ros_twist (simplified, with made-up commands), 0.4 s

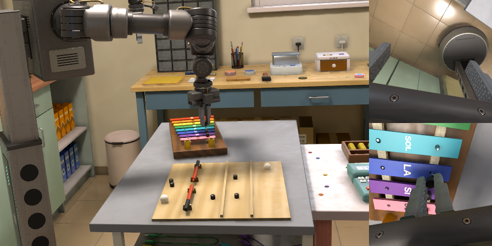R 517 -221 886, 0 -1 -100, 100 -6 0, 12. L 498 309 1155, 0 0 -100, -34 -94 0, 110. Base. Camera -386 -1871 1413, 43 86 -27, 89 -46 -7

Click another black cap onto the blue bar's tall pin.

right_twist: {linear: {x: 0.002, y: 0.003, z: -0.003}, angular: {x: -0.01, y: -0.01, z: -0.02}}
right_gripper: {position: 0.000}
left_twist: {linear: {x: 0.000, y: 0.000, z: 0.000}, angular: {x: 0.00, y: 0.00, z: 0.00}}
left_gripper: {position: 0.110}
cmd_vel: {linear: {x: 0.000, y: 0.000}, angular: {z: 0.000}}
